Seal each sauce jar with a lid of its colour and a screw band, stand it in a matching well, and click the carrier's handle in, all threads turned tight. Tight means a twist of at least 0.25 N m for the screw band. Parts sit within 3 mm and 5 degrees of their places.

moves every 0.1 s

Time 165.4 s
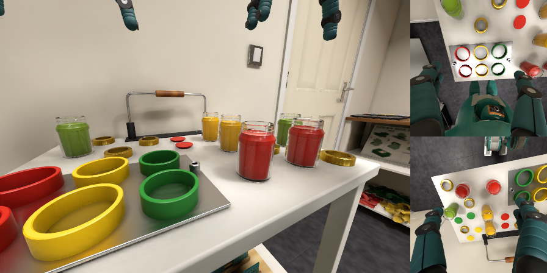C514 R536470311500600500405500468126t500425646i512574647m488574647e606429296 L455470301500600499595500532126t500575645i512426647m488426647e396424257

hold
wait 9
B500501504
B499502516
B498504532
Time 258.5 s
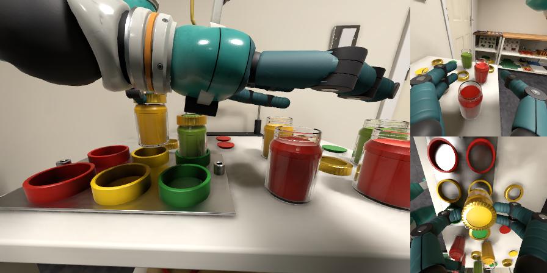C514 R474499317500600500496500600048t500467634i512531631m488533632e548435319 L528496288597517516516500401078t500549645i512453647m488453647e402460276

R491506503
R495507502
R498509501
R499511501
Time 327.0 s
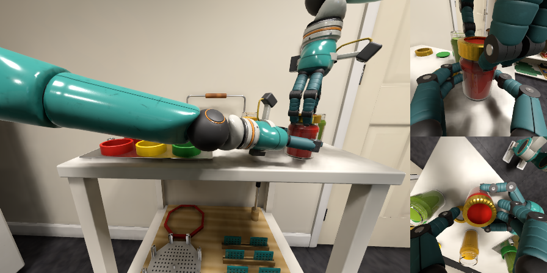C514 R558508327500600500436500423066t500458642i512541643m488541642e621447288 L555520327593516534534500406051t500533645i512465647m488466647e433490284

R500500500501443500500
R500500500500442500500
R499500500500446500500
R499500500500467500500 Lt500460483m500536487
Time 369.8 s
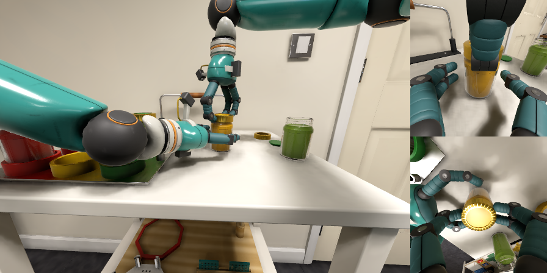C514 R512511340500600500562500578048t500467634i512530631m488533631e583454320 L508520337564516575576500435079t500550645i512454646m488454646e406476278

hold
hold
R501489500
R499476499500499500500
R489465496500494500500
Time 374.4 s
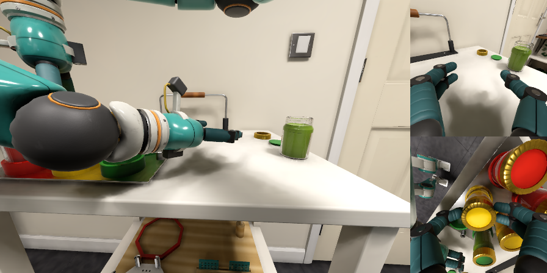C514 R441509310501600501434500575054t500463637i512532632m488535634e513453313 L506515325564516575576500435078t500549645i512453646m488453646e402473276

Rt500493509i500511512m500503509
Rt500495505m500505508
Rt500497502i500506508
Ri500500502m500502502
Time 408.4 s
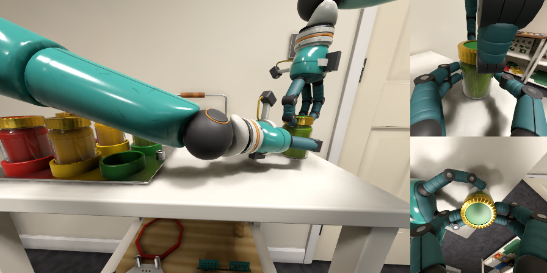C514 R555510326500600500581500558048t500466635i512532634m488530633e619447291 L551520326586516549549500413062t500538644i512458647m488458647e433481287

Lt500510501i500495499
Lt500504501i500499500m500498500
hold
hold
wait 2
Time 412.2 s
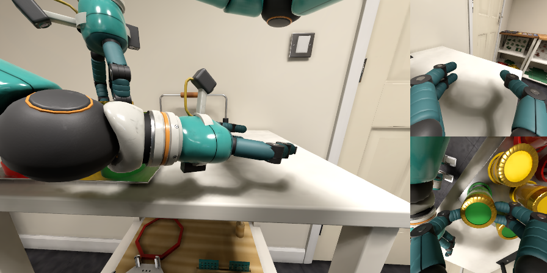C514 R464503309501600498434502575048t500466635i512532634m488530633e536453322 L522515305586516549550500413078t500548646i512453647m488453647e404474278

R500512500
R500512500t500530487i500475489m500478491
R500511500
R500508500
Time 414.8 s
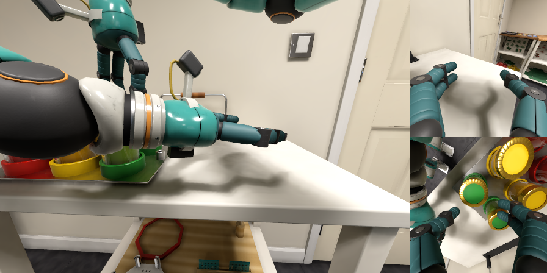C514 R466498317501600506420497560067t500457642i512541644m488541643e537451322 L516509306586516549550500413078t500548646i512453647m488453647e400470276

R515484547517460493500e513483499 L453473505500501500500
R516486552518455490500e515487500 L444475506
R516489551518456488500e517492501 L444479506500501500500
R514492541515466488500e514492500 L454485505
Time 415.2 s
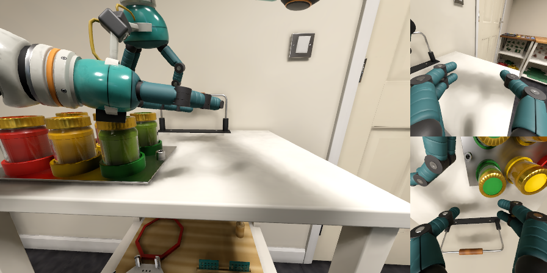C514 R474493339504594533400503501067t500457642i512541644m488541643e544446322 L493499308586516548549500413078t500548646i512453647m488453647e380464257

R510496530511475490500 L465492504500501500500
R508496525509479491500 L471493504500501500500
R508496524509480491500 L472493504
R508496525509481489500 L472494503
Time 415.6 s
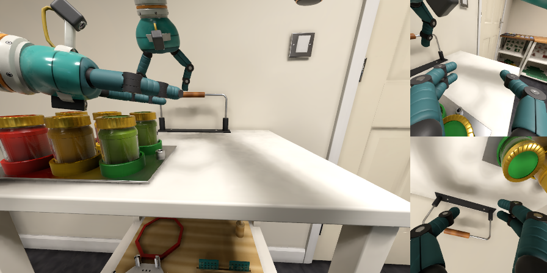C514 R478491350504588547406519472067t500457642i512541644m488541643e548444322 L481495309587516547548500412078t500548646i512453647m488453647e370473241

R508496526509481488500 L469495504e492540467
R509497527509480488500 L468494504e495534470
R509497527509480487500 L469494504
R511497534512476482500 L460493504
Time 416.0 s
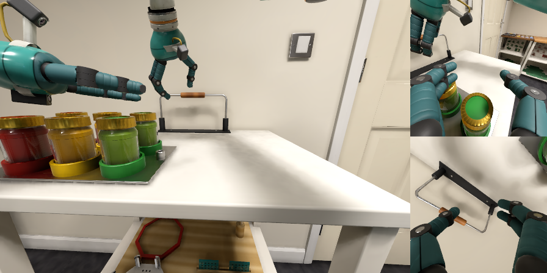C514 R481489362505580560424541450067t500457642i512541644m488541643e552443322 L467493311587516547547500412078t500548646i512453647m488453647e368486228

R514495545516470475500 L447492506500501500500
R516495550517468471500e513496499 L439493507
R516495549516471470500e512494498 L437495507500501499500
R514496541514476472500 L437498507e501513486
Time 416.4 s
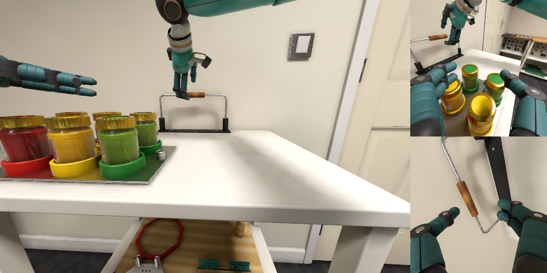C514 R489487383505562578475577441067t500457642i512541644m488541643e557441322 L441491313588516545546500411078t500548646i512453647m488453647e366491217

R511497533512482477500 L437500507500501500500e505520494
R506499520508489485500 L438505507
R503499508 L439509507500501500500
R500500501500499499500 L441516507e506512511
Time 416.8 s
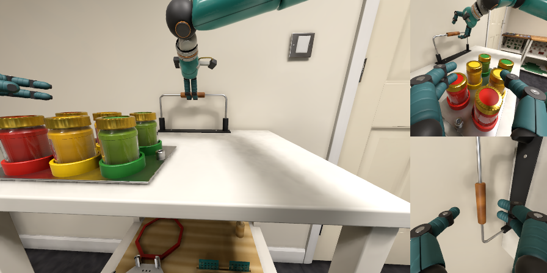C514 R491486391504554584498584446067t500457642i512541644m488541643e558441322 L414493316588516544545500411078t500548646i512453647m488453647e368497216

L444522507500501500500e508513516
L454530506
L467535505
L482538504
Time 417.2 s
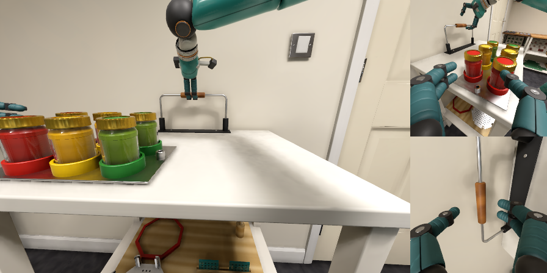C514 R491486391504554584498584446067t500457642i512541644m488541643e558441322 L396507318589515544544500410078t500548646i512453647m488453647e371502222

L492536502
L498524501
hold
L501501500
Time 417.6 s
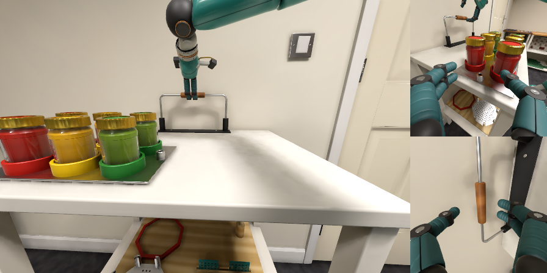C514 R491486391504554584498584446067t500457642i512541644m488541643e558441322 L395515318589516544544500410078t500548646i512453647m488453647e374506224

L500500500
hold
hold
R503503501500499500500t500501499i500499498m500499498
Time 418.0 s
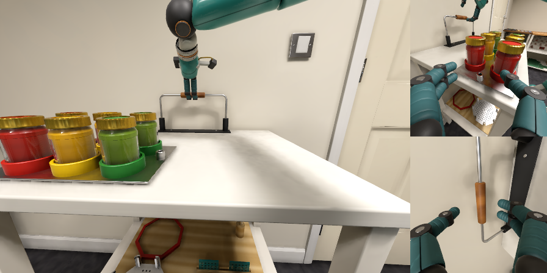C514 R491486391504554584498584446067t500457642i512541644m488541643e558441322 L394515318588516544544500410078t500548646i512453647m488453647e373506224

R506506502t500506494i500490487m500490487
R507508505500499500500t500512487i500488487m500488487
R506508508t500511488m500491490
R503509511500499500500t500511496i500498501m500498501
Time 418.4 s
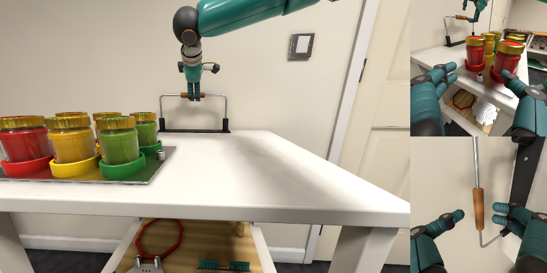C514 R494489393503554584498584446044t500469631i512530631m488529631e561442322 L394515318588516544544500410078t500548646i512453647m488453647e373506224

R501509513t500494504i500500499m500499499
R500509513t500495501i500499499
R500508513t500497497m500499498
R500507510t500503495
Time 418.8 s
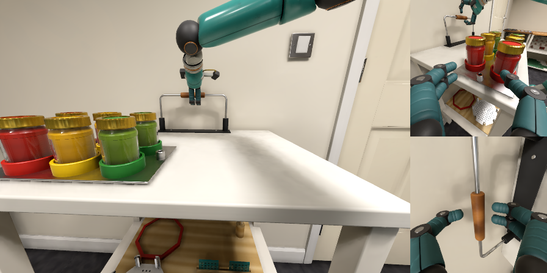C514 R494493399502554584499584446045t500466631i512529631m488529631e560445323 L394515318588516544544500410078t500548646i512453647m488453647e373506224

R500505507t500507497i500494498m500494498
Rt500515495i500488495m500488495
Rt500502499i500499499m500499499
R500500500t500497501i500505502m500505502
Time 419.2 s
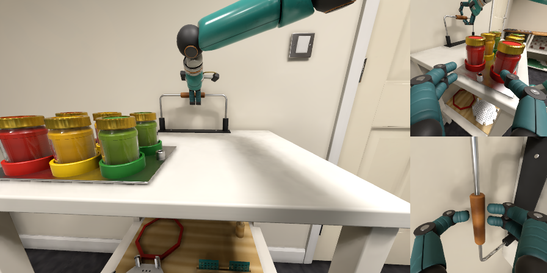C514 R494494400502554584499584446030t500475628i512522628m488522628e559446323 L394515318588516544544500410078t500548646i512453647m488453647e373506224

Rt500493502i500508503m500508503
Rt500502501i500497502m500497502
Rt500507500i500495500m500495500
Rt500508500i500495500m500495500
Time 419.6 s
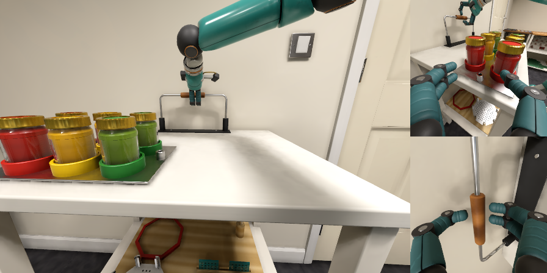C514 R494494400502554584499584446031t500475629i512524631m488524631e559446323 L394515318588516544544500410078t500548646i512453647m488453647e373506224

Ri500495500m500495500
Ri500495500m500495500
Ri500495500m500495500
Rt500502500i500495500m500495500
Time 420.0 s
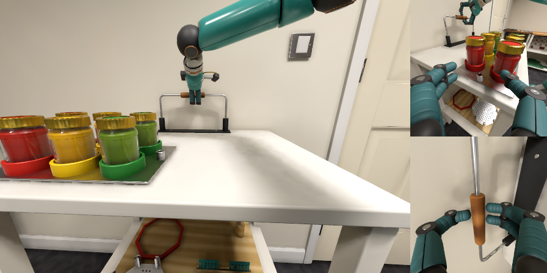C514 R494494400502554584499584446023t500479630i512519631m488519631e559446323 L394515318588516544544500410078t500548646i512453647m488453647e373506224

Rt500503500i500495500m500495500
Rt500503500i500495500m500495500
Rt500499500i500499500m500499500
Rt500509495i500493496m500493496
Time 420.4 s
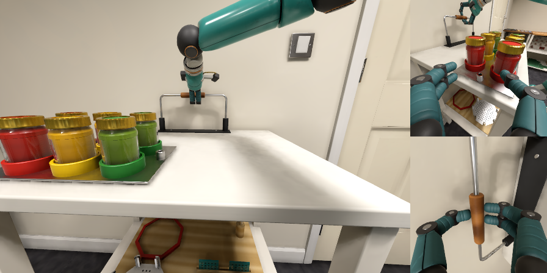C514 R494494400502554584499584446020t500480630i512516631m488516631e559446323 L394515318588516544544500410078t500548646i512453647m488453647e373506224

Rt500518488i500485491m500485491
Rt500524482i500480487m500480487
Rt500522484
Rt500523484i500479487m500479487
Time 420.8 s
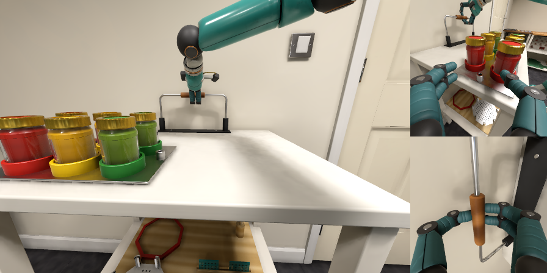C514 R494494400502554584499584446015t500483628i512515630m488515630e559446323 L394515318588516544544500410078t500548646i512453647m488453647e373506224

Rt500522486
Rt500522485
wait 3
R500499499
hold
hold
R500499500
hold
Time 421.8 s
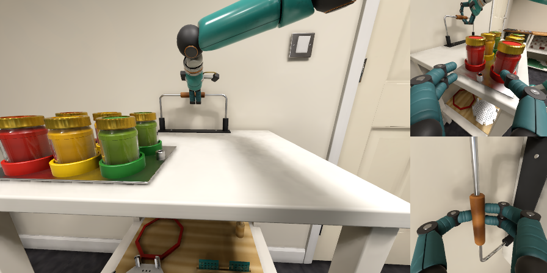C514 R494494400502554584499584446015t500483628i512515630m488515630e559446323 L394515318588516544544500410078t500548646i512453647m488453647e373505224

R500492500
R500479500
R500466500
R500456499
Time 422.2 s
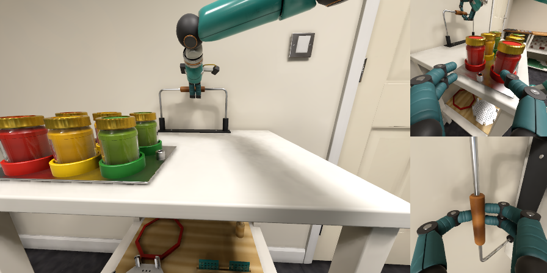C514 R494486400502554584499584446015t500483628i512515630m488515630e559443322 L394515318588516544544500410078t500548646i512453647m488453647e373506224

R497458493
R490469482e495482494
R481479470e490483494
R476481461e486484494
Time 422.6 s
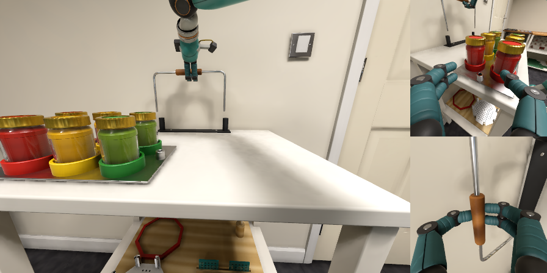C514 R489472393502554584499584446015t500483628i512515630m488515630e558435320 L394515318588516544544500410078t500548646i512453647m488453647e373505224

R473481456e482485494
R473485455500501500500e480485493
R473487455
R472488454
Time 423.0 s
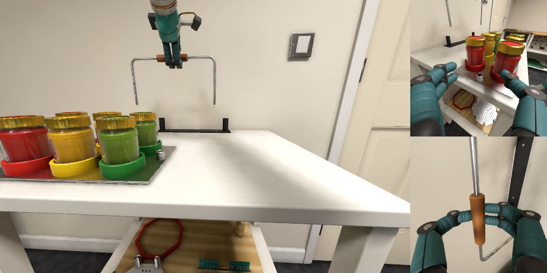C514 R478465374503554584498584446015t500483628i512515630m488515630e549429317 L394515318588516544544500410078t500548646i512453647m488453647e373505224

R472490454
R472493454
R472495454500501500500
R471498453
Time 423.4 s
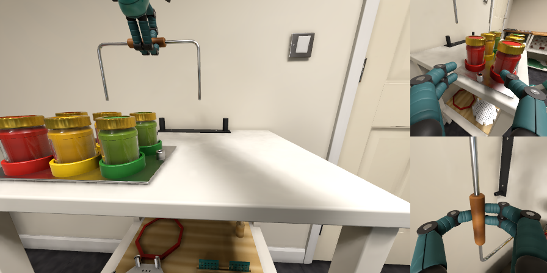C514 R465462354503554584498584446015t500483628i512515630m488515630e536425313 L394515318588516544544500410078t500548646i512453647m488453647e373506224

R471502453e464494484
R472507454e464496483
R474513457
R476522460
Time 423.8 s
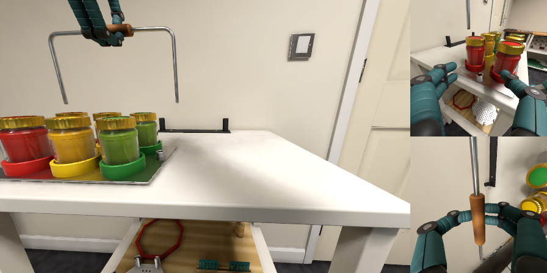C514 R453465335503554584498584446015t500483628i512515630m488515630e521424306 L394515318588516544544500410078t500548646i512453647m488453647e373506224

R480531468e469509486
R486536478e475507487
R493535487e483509493
R497531494t500522486i500478487m500478487e489512499
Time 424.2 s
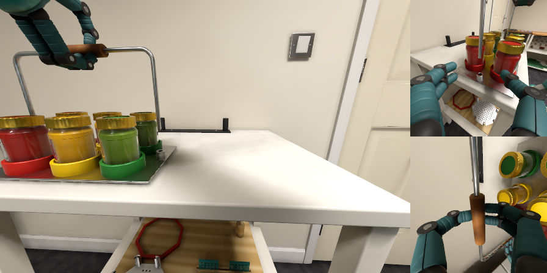C514 R446479324503554584498584446015t500483628i512515630m488515630e510428301 L394515318588516544544500410078t500548646i512453647m488453647e373505224

R500522499
R500509500
hold
hold
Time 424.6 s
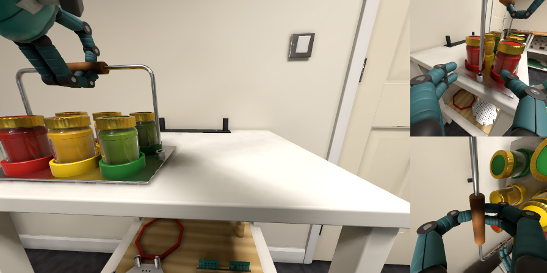C514 R446485324503554584498584446015t500483628i512515630m488515630e509431302 L394515318588516544544500410078t500548646i512453647m488453647e373505224

hold
hold
R501500499502500499500
R501501498503499498500
R500502497503499498500
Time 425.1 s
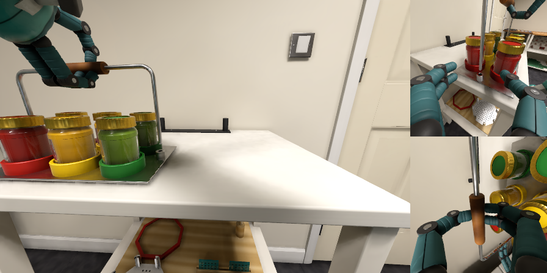C514 R446485323503552585499585448015t500483628i512515630m488515630e508431301 L394515318588516544544500410078t500548646i512453647m488453647e373505224

R500502498503499499500
hold
hold
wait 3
R499499499
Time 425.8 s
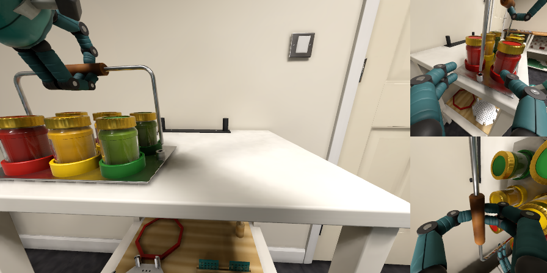C514 R446486323503550587501587450015t500483628i512515630m488515630e507431301 L394515318588516544544500410078t500548646i512453647m488453647e373505224

R498497498500500501500
R498498498500500502500
R498500498
hold
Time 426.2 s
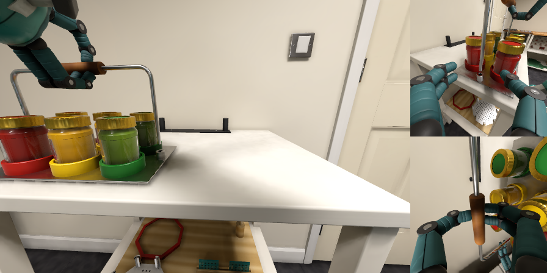C514 R445485322502550587499587450015t500483628i512515630m488515630e507431300 L394515318588516544544500410078t500548646i512453647m488453647e373506224

hold
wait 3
R501499500500499500500
R502499501501499499500
R501500501501499499500
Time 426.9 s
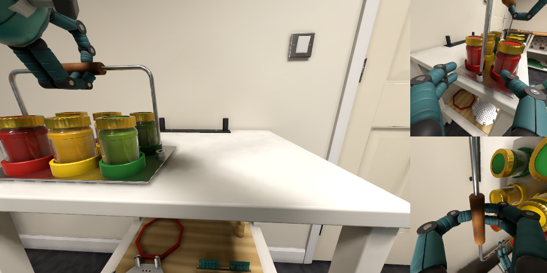C514 R445485322502549587500587451015t500483628i512515630m488515630e507431300 L394515318588516544544500410078t500548646i512453647m488453647e373506224

hold
R500500500
hold
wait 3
R500498499500500501500
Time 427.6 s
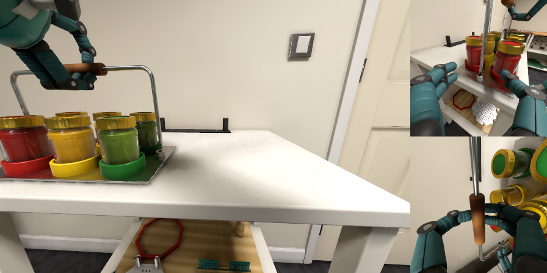C514 R445486323502549587501587451015t500483628i512515630m488515630e507431301 L394515318588516544544500410078t500548646i512453647m488453647e373505224

R499498498
R499498498501500501500t500522486m500478485
R499500498
R500500499500501501500
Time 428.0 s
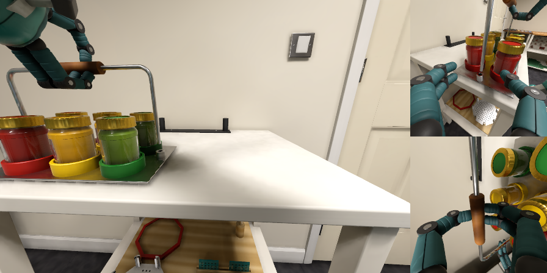C514 R445485322501548588500588452015t500483628i512515630m488515630e507431300 L394515318588516544544500410078t500548646i512453647m488453647e373506224

hold
hold
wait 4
R500500501500499499500
R501500502501499499500
